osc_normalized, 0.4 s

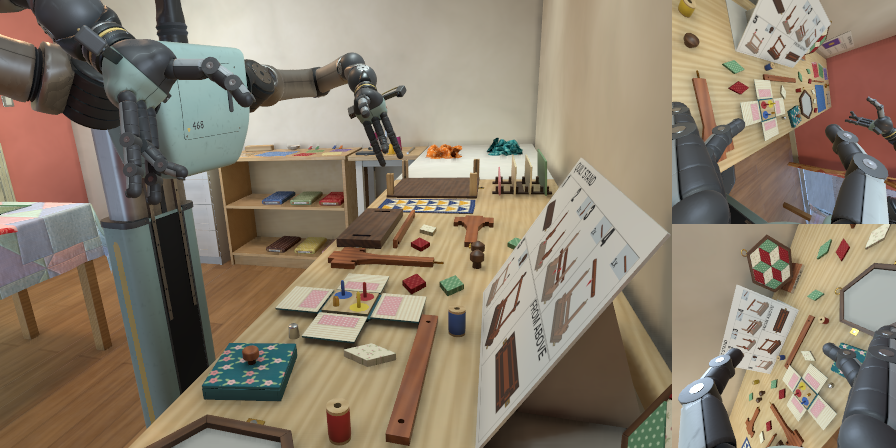R 455 -410 361, 78 0 -63, -54 -51 -67, 94, tips 0 -59 145, 23 100 132, 0 53 146, -23 100 132. L 452 166 305, 41 -76 -50, -16 -60 78, 95, tips 0 59 146, 23 -102 130, 0 -54 147, -23 -102 130. Camera 813 -830 397, -41 87 -28, 91 41 -6

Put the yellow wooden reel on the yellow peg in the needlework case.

[0.110, -0.167, -0.233, 0.700, -0.017, -0.803, -0.06, 0.000, 0.061, 0.005, 0.000, 0.000, 0.000, 0.000, -0.082, 0.003, 0.000, 0.000, 0.000, 0.347, 0.115, -0.233, -0.381, 0.635, 0.746, -0.07, 0.000, -0.063, -0.001, 0.000, 0.000, 0.000, 0.000, 0.088, 0.000, 0.000, 0.000, 0.000]
